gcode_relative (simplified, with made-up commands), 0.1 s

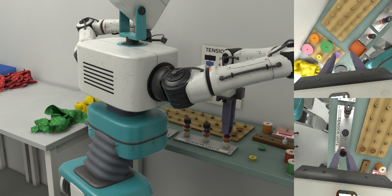R 338 -201 81, 0 0 -100, 97 23 0, 24. L 299 216 152, 0 -1 -100, -46 -89 1, 60. Base. Camera -616 -873 585, 62 72 -33, 76 -65 0

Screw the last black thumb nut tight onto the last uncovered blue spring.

T1 G91 G1 X0.5 Y0.3 Z-0.1 A0.0 B0.0 C-6.8 S34.5
